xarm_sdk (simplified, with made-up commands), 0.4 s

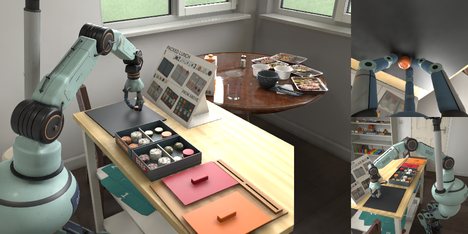R 308 535 25, 0 1 -100, -47 88 1, 27, tips 0 -38 147, 12 7 147, -11 7 147. Base. Camera 196 -1033 752, 18 88 -45, 98 -20 0
arm.set_servo_cartesian([307.5, 535.2, 25.5, 179.6, 0.2, -151.7])
arm.set_gripper_position(163)
arm.move_thumb(0.0, -38.0, 146.9)
arm.move_index(11.7, 6.9, 146.7)
arm.move_middle(-11.5, 6.9, 146.6)
base.move(0.0, 0.0, 0.0)

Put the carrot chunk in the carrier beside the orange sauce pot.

arm.set_servo_cartesian([307.2, 536.0, 25.6, 179.5, 0.3, -151.7])
arm.set_gripper_position(119)
arm.move_thumb(0.0, -34.0, 146.9)
arm.move_index(8.7, 4.9, 146.7)
arm.move_middle(-8.5, 4.9, 146.6)
base.move(-0.1, -0.1, 0.0)
